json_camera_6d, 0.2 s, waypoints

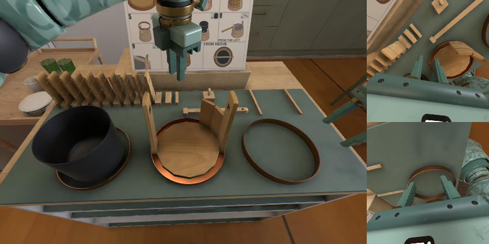R 385 21 379, -33 60 73, 4 78 -62, 60. L -17 -130 397, -1 59 81, 62 64 -45, 24. Base. Camera 413, 0 -62 -78
{"right": {"position": [0.385, 0.021, 0.379], "rotation": [0.942, 0.179, 0.283, 0.038, 0.783, -0.620], "gripper": 0.060}, "left": {"position": [-0.017, -0.130, 0.397], "rotation": [0.786, -0.496, 0.370, 0.618, 0.641, -0.455], "gripper": 0.024}, "base": [0.000, 0.000, 0.000]}

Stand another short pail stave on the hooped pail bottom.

{"right": {"position": [0.385, 0.021, 0.379], "rotation": [0.942, 0.179, 0.283, 0.038, 0.783, -0.621], "gripper": 0.060}, "left": {"position": [-0.037, -0.141, 0.406], "rotation": [0.962, -0.219, 0.165, 0.274, 0.776, -0.568], "gripper": 0.024}, "base": [0.000, 0.000, 0.000]}
